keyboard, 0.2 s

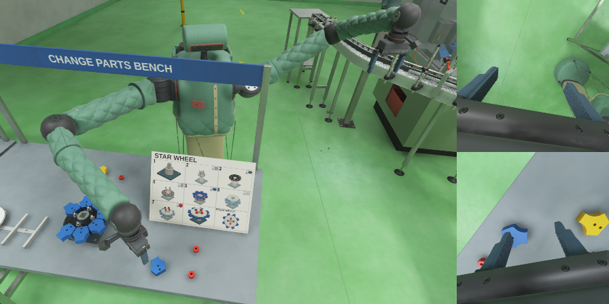R -291 888 464, -1 100 -1, -75 0 67, 70. L 670 456 1074, 0 100 0, -99 0 -14, 110. Base. Camera 970, 2 66 75, 100 -3 0

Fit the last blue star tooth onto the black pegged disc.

R> d34 f15 s10 i1 e9 l1
